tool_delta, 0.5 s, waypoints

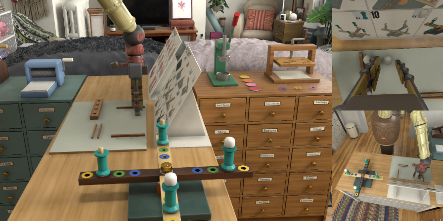R -123 520 1391, 0 100 0, 6 0 -100, 42. Base. Camera 574, 0 37 93, 100 1 0

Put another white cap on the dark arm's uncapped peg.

R500500519500500500471 B500500500
